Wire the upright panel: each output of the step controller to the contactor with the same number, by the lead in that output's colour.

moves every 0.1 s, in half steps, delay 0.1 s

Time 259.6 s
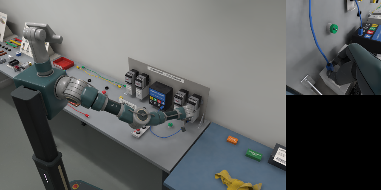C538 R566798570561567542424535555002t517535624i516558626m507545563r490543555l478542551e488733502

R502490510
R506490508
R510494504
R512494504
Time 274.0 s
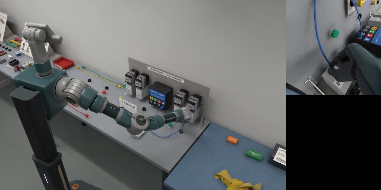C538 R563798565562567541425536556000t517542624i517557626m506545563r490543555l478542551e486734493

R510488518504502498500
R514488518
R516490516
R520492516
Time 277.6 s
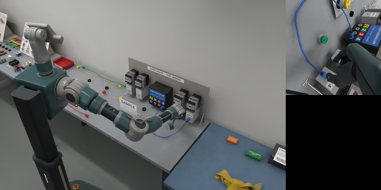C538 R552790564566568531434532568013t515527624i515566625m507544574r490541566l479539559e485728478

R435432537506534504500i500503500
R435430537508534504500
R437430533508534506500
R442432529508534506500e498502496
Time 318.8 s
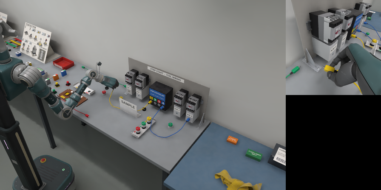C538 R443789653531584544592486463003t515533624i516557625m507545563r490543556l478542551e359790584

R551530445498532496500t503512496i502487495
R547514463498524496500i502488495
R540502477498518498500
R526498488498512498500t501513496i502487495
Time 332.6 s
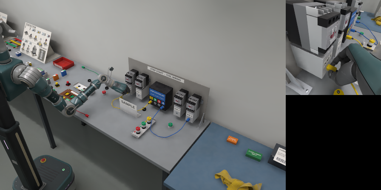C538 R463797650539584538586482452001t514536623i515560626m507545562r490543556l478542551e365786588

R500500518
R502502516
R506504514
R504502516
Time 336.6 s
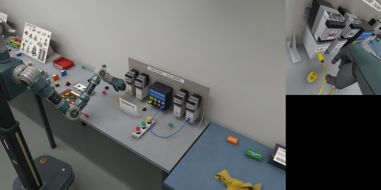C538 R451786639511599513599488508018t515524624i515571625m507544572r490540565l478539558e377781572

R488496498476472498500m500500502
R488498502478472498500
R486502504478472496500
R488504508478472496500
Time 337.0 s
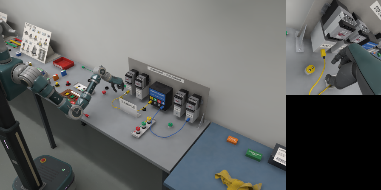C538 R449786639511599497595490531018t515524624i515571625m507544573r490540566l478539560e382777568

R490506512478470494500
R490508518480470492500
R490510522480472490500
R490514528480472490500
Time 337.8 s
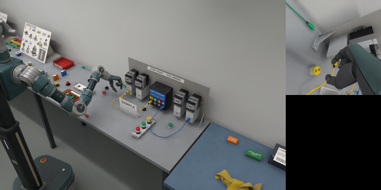C538 R446791650531592475571495570018t515524624i515571625m507544574r490540566l478539560e388772569

R493522570484472486500
R495524582486472484500
R496528590486470482500
R500530594488472482500
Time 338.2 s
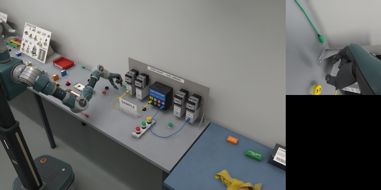C538 R446797666547584473554497584018t515524624i515571625m507544574r490540566l478539560e389771579

R504532594490474482500
R507532584492476484500
R511528568494478486500
R511522546496484490500
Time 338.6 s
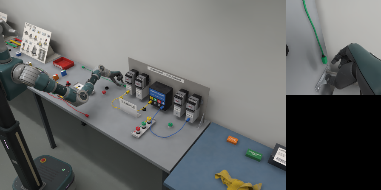C538 R448803686562574476537499593018t515524624i515571625m507544574r490540566l478539560e387769594

R508516526498488492500
R504508512
hold
R498500498500500500500
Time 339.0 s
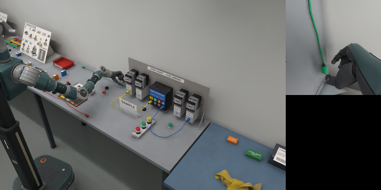C538 R450806692568571480530499595019t515524624i515571625m507544574r490540566l478539560e386768600

hold
hold
R500500500500502500500
R504504500500506500500
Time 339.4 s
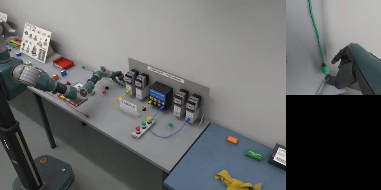C538 R450807692567571479530499595019t515524624i515571625m507544574r490540566l478539560e386768600

R506504500500506500500
R506504500500506500500
R506504500500506500500
R506506500500506500500
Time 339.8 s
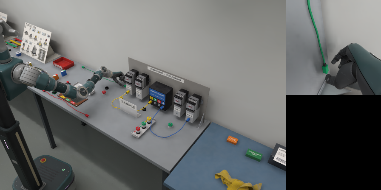C538 R452808692566571476534500594019t515524624i515571625m507544574r490540566l478539560e385767602

R506504498500506500500
R504504498
R502506500500504498500
R502508500
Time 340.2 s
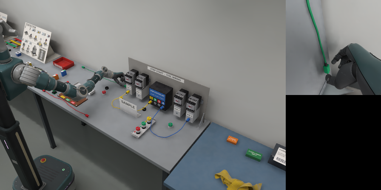C538 R454810692565571473538500593019t515524624i515571625m507544574r490540566l478539560e385766604

R500508500498502500500
R498508498
R496508498500500500500
R498510498
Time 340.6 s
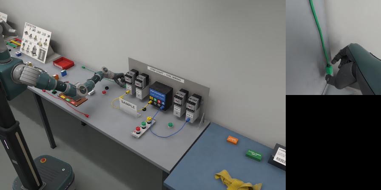C538 R454812692565571472539501592019t515524624i515571625m507544574r490540566l478539560e384766606

R498510498
R498508498
R496510498
R498498498
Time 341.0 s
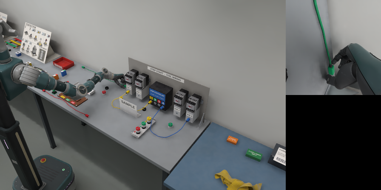C538 R454813692565571472539500592018t514524624i515570625m507544574r490540566l478539560e383766607

hold
hold
hold
hold
hold
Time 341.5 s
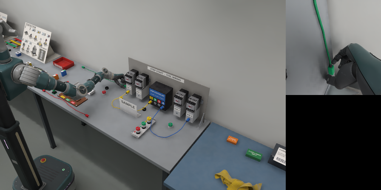C538 R454813692565571472539500592019t515523624i515571625m507544574r490540566l478539560e383766607

Rt500504500i500495500
hold
Ri500495500
Rt500503500i500494500
Rt500503500i501494500
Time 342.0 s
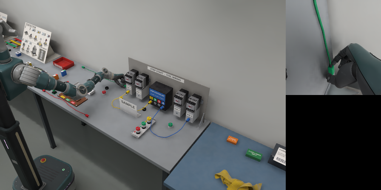C538 R454813692565571472539500592013t515527624i515566626m507544574r490540566l478539560e383766607

Ri501494500
Rt500503501i501493500
Rt500503500i501493499
Rt500504500i501492499
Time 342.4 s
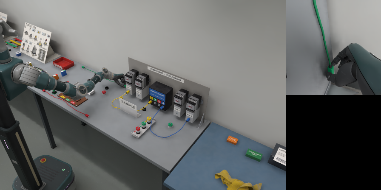C538 R454813692565571472539500592007t515530625i515561626m507544574r490540566l478539560e383766607

Rt500501499i501496499
Rt501512496i502487495m500500499r500500499l501500499
Rt503524491i505476489m500500497r500500497l501500497
Rt504533486i506469484
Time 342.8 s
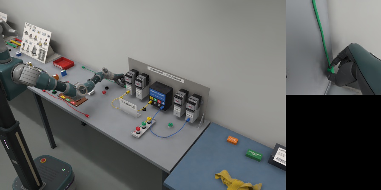C538 R455813692565571472539500592003t515532624i516557625m507544573r490540565l479539559e383766607

Rt504532486m500500497r500500497l501500497
Rm500500497r500500497
Rm500500497l500500498
Rm500500497r500500497l500500498
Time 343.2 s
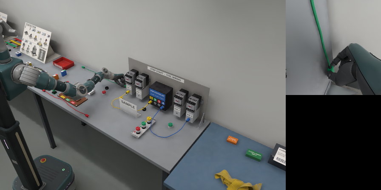C538 R455813692565571472539500592002t514533624i516557625m507544569r491540561l479539555e383766607

hold
R496500498t505530487m500500497r499501497l500501498
hold
Rm500500497l500501498
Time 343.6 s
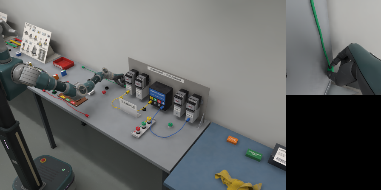C538 R454813692565571472539500592002t514534624i516557625m507544566r490541558l479540553e383766606

R496488498
R492468498500498500500m500501498r500501499l500501499
R490442500t505527488i505473486
R488422500500496500500t504519493i503480491m500501499r500501499l500501499
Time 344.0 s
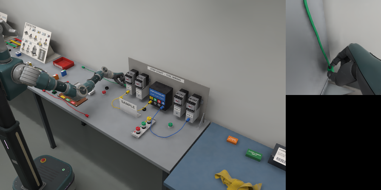C538 R454809692565571473538500592002t514533624i517557625m507545563r490542557l478541551e384766605

R486406502498494500500t504513496i502486495r500501499
R486394500498494500500
R484388502498494502500t504514496r500501499
R486388500498494502500t504516495i502484494
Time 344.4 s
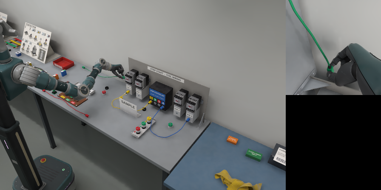C538 R451788692566571475535501594004t515533624i517557626m507545562r490542556l478542551e388764603

R486386502498494500500t503519493i503481492
R486388502498494500500t502515496i502486495
R488388500498494502500
R490388500498492502500
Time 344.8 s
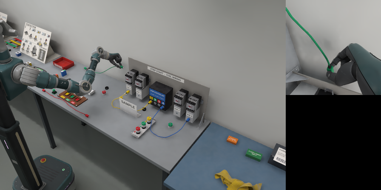C538 R449764693567571477530503595004t516532624i516557626m507545562r490543555l478542551e392757605

R490388502498492500500
R490388502498492500500
R490388502498492502500
R492388502498492502500
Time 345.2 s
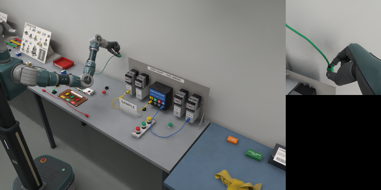C538 R448740693568571480524504597004t516533625i517558626m507545562r490543555l478542551e396747610

R492388502498490500500
R492388500498488500500
R494388500498488500500
R494388498498488500500
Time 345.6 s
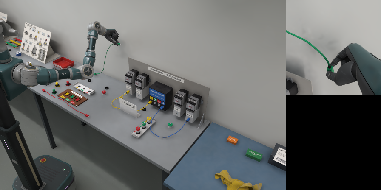C538 R447716694569571484517506598004t516533625i517558626m507545562r490543555l478542550e398733617

R492388498498486502500
R492388498498484502500
R490388496496484500500t502516494i502484493
R488390490496482498500t503519493i503481492
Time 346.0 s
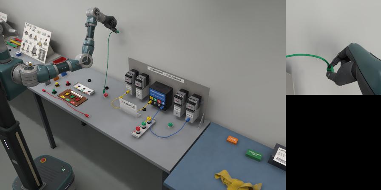C538 R446691694570571490506509599004t516533625i517557626m507545562r490543555l478542551e397715622

R478392484496478500500t503522491i504478490
R464398475496474500500t504525490i504475489
R443414465494472498500t503522491i503478490
R423438455494472498500t503520493i504480492
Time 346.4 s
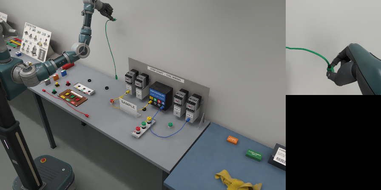C538 R441669690571570499489513599003t516533624i516557625m507545562r490543555l478542551e395697624

R411462451494476500500t502515495i503484494
R409480450496482500500t502518493i500480491e512508488
R411492451496486500500t505523491i499476488e531498457
R419498455496488500500t505527489i504474487e541486435
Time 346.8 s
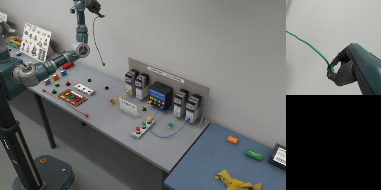C538 R422661680572569509473516595003t515533624i516557625m507545562r490543555l478542550e395695623

R433504461498492500500t505530487i506472486e535484439
R448506473498494502500t504531486i506471485e523488454
R462506485e512494476
Re506498488
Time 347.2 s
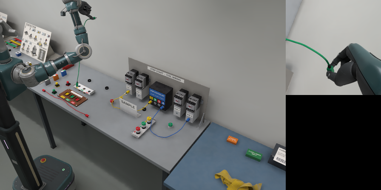C538 R410662673571569512467519592003t516533624i516557625m507545562r490543555l478542550e403692611

Rt504525490i505476489
R498500498t503517494i503483493
Rt502514495i502487495
hold
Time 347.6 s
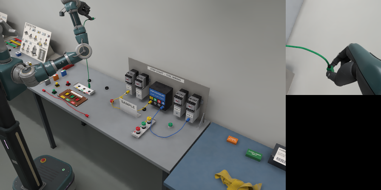C538 R409663672571570512467519592003t517533624i516557625m507545562r490543555l478542550e403691609

Rt501514496
hold
hold
hold
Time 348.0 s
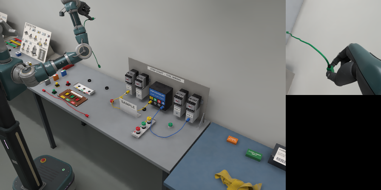C538 R409663672571570511467519592004t517533624i516557625m507545562r490543555l478542550e403691609

hold
hold
B500499500
B498495500
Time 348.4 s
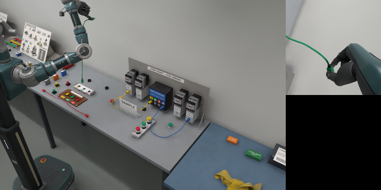C538 R409663672571570511467519592004t517533624i516557625m507545562r490543555l478542550e403691609

B496488500
B493481500
B491474500
B489469500
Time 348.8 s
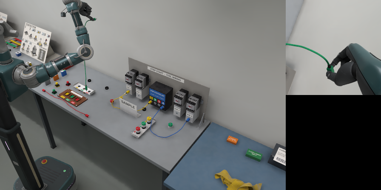C538 R413663668571570511467519592004t517533624i516557625m507545562r490543555l478542550e407691606

B488464500
B486460500
Rt500514495i503486495 B484456500
B483453500
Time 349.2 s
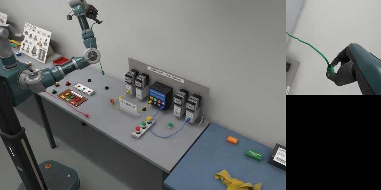C538 R425663656571570511467519592004t517533624i516557625m507545562r490543555l478542550e418691594

B483451500
B483449500
B482449500
B482449500
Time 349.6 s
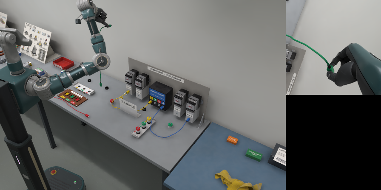C538 R441663639571570511467519592003t515533624i517558626m507545562r490543555l478542550e434691578

B482450500
B483452500
B484455500
B485459500
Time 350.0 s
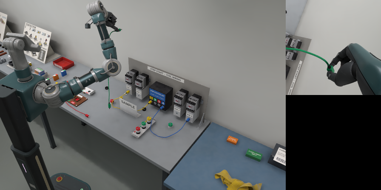C538 R457663623571570512467518592003t515533624i517558626m507545562r490543555l478542550e450691562

B487463500
R494498500t503514496 B489467500
B491473500
B492479500
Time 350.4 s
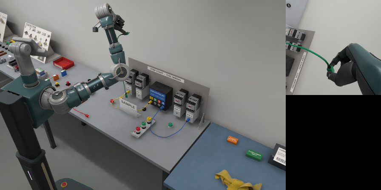C538 R469663611571570512467518592003t515533624i517558626m507545562r490543555l478542550e462691549

B495485500
B497491500
hold
hold
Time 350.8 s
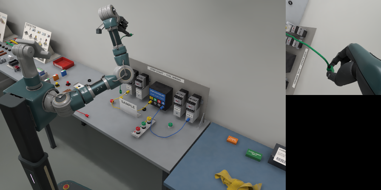C538 R473663606571570512467518592003t516533624i517558626m507545562r490543555l478542550e467691544

hold
hold
hold
hold
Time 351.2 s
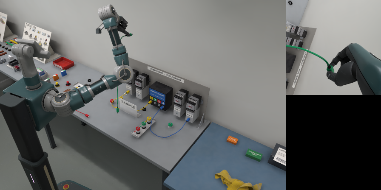C538 R473663607571570511467519592003t516533624i517558626m507545562r490543555l478542550e467691544

hold
hold
Rt504514496
R496498498
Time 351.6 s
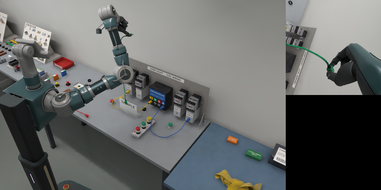C538 R473663607571570511467519592003t516533624i517558626m507545562r490543555l478542550e468691544

hold
hold
hold
hold
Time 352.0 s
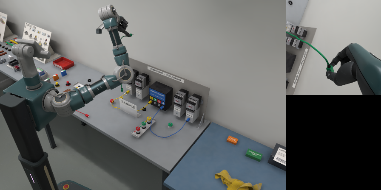C538 R473663607571570511467519592004t518533624i517558626m507545562r490543555l478542550e468691544

hold
hold
hold
Rt501514495
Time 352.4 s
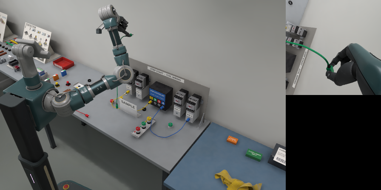C538 R473663607571570511467519592004t518533624i517558626m507545562r490543555l478542550e468691544

hold
hold
hold
hold
